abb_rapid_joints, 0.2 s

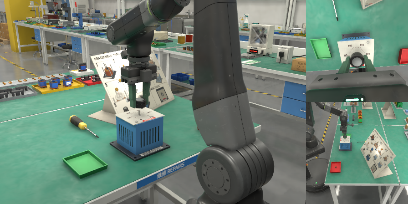R joints 37 22 90 0 68 -2, 365 -308 159, 0 0 -100, -57 -82 0, 41. Torso joints 347. Base. Camera 86 553 469, 25 -91 -32, -96 -26 1
MoveAbsJ [36.6,21.9,90.4,0.0,67.8,-1.6], vmax, fine, tool0;
g_MoveTo 40.7;
Set_torso [347.4];
Set_base [0.0,0.0,0.0];

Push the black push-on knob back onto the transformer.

MoveAbsJ [36.6,22.2,90.9,0.0,67.0,-1.6], vmax, fine, tool0;
g_MoveTo 30.9;
Set_base [0.1,-0.1,0.0];
